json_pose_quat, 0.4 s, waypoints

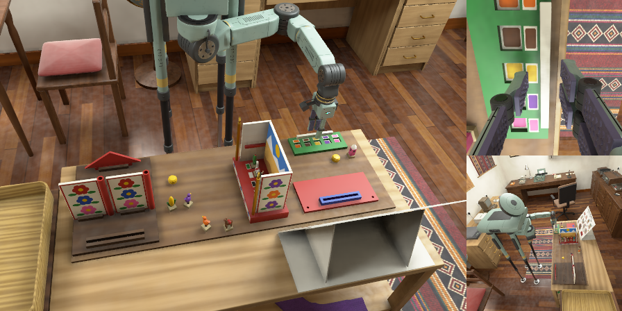R 455 404 791, -1 1 -100, -100 -7 1, 33. Base. Camera 1439 -100 1782, -66 14 -74, 15 99 5
{"arm": {"position": [0.455, 0.404, 0.791], "rotation": [0.001, -0.732, 0.682, 0.004], "gripper": 0.033}, "base": [0.000, 0.000, 0.000]}

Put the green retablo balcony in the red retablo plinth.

{"arm": {"position": [0.455, 0.404, 0.780], "rotation": [0.002, -0.732, 0.682, 0.004]}}
